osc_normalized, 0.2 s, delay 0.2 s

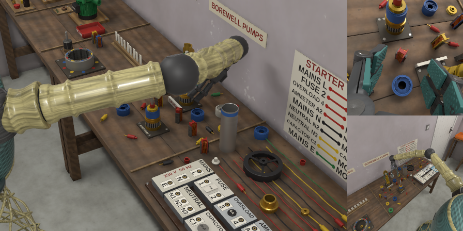R 821 -272 141, -45 43 -78, 70 71 0, 66. Base. Camera -386 -1409 1248, 56 58 -59, 72 -70 -1

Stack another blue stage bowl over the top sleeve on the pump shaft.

[0.029, 0.006, -0.144, 0.000, 0.000, 0.000, -0.17, 0.000, 0.000, 0.000]
